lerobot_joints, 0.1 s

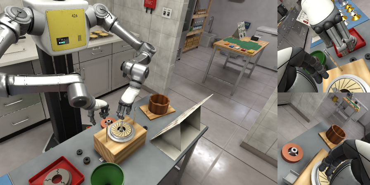R joints 56 54 -69 113 91 -51 -38, 541 -108 244, 3 1 -100, -14 99 0, 46, tips 13 20 134, 26 82 136, 7 82 136, -11 44 71. L joints 50 37 -58 106 64 -59 -2, 600 13 254, -2 -1 -100, -31 95 -1, 46, tips 14 -20 134, 26 -82 135, 7 -81 135, -11 -44 71. Torso joints 888. Base. Camera 1096 -489 865, -53 64 -56, 72 68 10
{"right_j1.pos": 56.3, "right_j2.pos": 54.3, "right_j3.pos": -69.3, "right_j4.pos": 113.4, "right_j5.pos": 91.4, "right_j6.pos": -50.5, "right_j7.pos": -37.5, "right_grip.pos": 44, "right_thumb_x.pos": 13.5, "right_thumb_y.pos": 19.7, "right_thumb_z.pos": 134.3, "right_index_x.pos": 25.6, "right_index_y.pos": 81.8, "right_index_z.pos": 135.7, "right_middle_x.pos": 6.6, "right_middle_y.pos": 82.1, "right_middle_z.pos": 135.5, "right_ring_x.pos": -11.1, "right_ring_y.pos": 43.7, "right_ring_z.pos": 71.2, "left_j1.pos": 49.7, "left_j2.pos": 36.9, "left_j3.pos": -57.6, "left_j4.pos": 106.3, "left_j5.pos": 64.0, "left_j6.pos": -59.2, "left_j7.pos": -2.1, "left_grip.pos": 44, "left_thumb_x.pos": 13.5, "left_thumb_y.pos": -19.8, "left_thumb_z.pos": 133.9, "left_index_x.pos": 25.8, "left_index_y.pos": -82.0, "left_index_z.pos": 135.3, "left_middle_x.pos": 6.7, "left_middle_y.pos": -81.4, "left_middle_z.pos": 135.1, "left_ring_x.pos": -10.8, "left_ring_y.pos": -43.6, "left_ring_z.pos": 71.2, "t1.pos": 888.3, "forward.pos": 0.0, "left.pos": 0.0, "turn_left.pos": 0.0}

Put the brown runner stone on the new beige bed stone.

{"right_j1.pos": 55.4, "right_j2.pos": 60.0, "right_j3.pos": -66.5, "right_j4.pos": 110.2, "right_j5.pos": 101.6, "right_j6.pos": -54.3, "right_j7.pos": -49.5, "right_grip.pos": 44, "right_thumb_x.pos": 13.5, "right_thumb_y.pos": 19.6, "right_thumb_z.pos": 134.4, "right_index_x.pos": 25.5, "right_index_y.pos": 81.2, "right_index_z.pos": 135.7, "right_middle_x.pos": 7.0, "right_middle_y.pos": 82.4, "right_middle_z.pos": 135.7, "right_ring_x.pos": -11.1, "right_ring_y.pos": 43.9, "right_ring_z.pos": 71.3, "left_j1.pos": 41.7, "left_j2.pos": 38.9, "left_j3.pos": -59.0, "left_j4.pos": 116.0, "left_j5.pos": 51.3, "left_j6.pos": -59.8, "left_j7.pos": 9.2, "left_grip.pos": 44, "left_thumb_x.pos": 13.5, "left_thumb_y.pos": -19.5, "left_thumb_z.pos": 133.9, "left_index_x.pos": 25.8, "left_index_y.pos": -82.5, "left_index_z.pos": 135.3, "left_middle_x.pos": 6.7, "left_middle_y.pos": -80.8, "left_middle_z.pos": 135.0, "left_ring_x.pos": -10.8, "left_ring_y.pos": -43.4, "left_ring_z.pos": 71.0, "t1.pos": 888.3, "forward.pos": -0.1, "left.pos": 0.0, "turn_left.pos": 0.0}
